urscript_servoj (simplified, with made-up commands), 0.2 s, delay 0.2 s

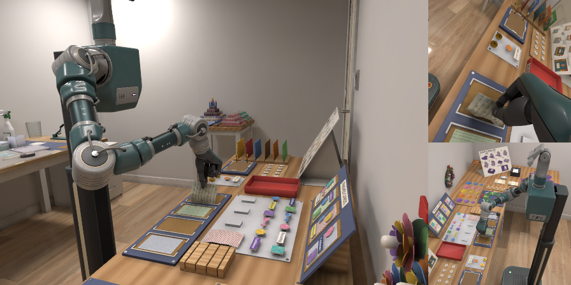R joints 32 32 -57 114 52 -76 -16, 385 9 62, -4 -17 -98, 20 96 -18, 0, tips 15 41 125, 16 52 126, 6 44 67, -10 42 59, -21 41 54. Torso joints 776. Base. Camera 740 -919 420, -31 93 -21, 95 31 -4
servoj([0.5552, 0.5639, -0.9993, 1.9888, 0.9119, -1.3277, -0.2863])
rq_move(255)
set_thumb([0.015, 0.041, 0.125])
set_index([0.016, 0.052, 0.126])
set_middle([0.006, 0.044, 0.067])
set_ring([-0.010, 0.042, 0.059])
set_little([-0.021, 0.041, 0.054])
set_torso([0.776])
set_base([0.000, 0.000, 0.0000])

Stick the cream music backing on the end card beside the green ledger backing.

servoj([0.5495, 0.5046, -1.0314, 1.9317, 0.8640, -1.3047, -0.2819])
set_thumb([0.016, 0.047, 0.123])
set_index([0.016, 0.049, 0.125])
set_middle([0.006, 0.044, 0.069])
set_ring([-0.010, 0.041, 0.061])
set_little([-0.021, 0.040, 0.055])
set_base([0.000, 0.000, 0.0001])
